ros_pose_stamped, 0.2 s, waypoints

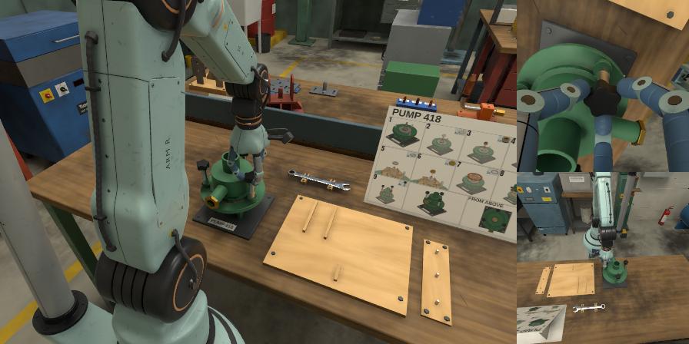R 346 30 167, 0 0 -100, -98 17 0, 30, tips 0 -23 147, 21 12 148, -20 12 148. Base. Camera -199 -261 653, 71 35 -61, 43 -90 -2
pose: {position: {x: 0.3457, y: 0.0297, z: 0.1673}, orientation: {x: -0.643, y: 0.766, z: 0.001, w: 0.001}}
gripper: {position: 0.0304}
thumb: {thumb_x: 0.0000, thumb_y: -0.0225, thumb_z: 0.1474}
index: {index_x: 0.0207, index_y: 0.0118, index_z: 0.1480}
middle: {middle_x: -0.0199, middle_y: 0.0121, middle_z: 0.1480}
base: {forward: 0.0000, left: 0.0000, turn_left: 0.000}

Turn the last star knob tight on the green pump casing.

pose: {position: {x: 0.3454, y: 0.0301, z: 0.1662}, orientation: {x: -0.566, y: 0.825, z: 0.001, w: 0.001}}
gripper: {position: 0.0150}
thumb: {thumb_x: 0.0000, thumb_y: -0.0166, thumb_z: 0.1427}
index: {index_x: 0.0093, index_y: 0.0058, index_z: 0.1408}
middle: {middle_x: -0.0095, middle_y: 0.0052, middle_z: 0.1408}
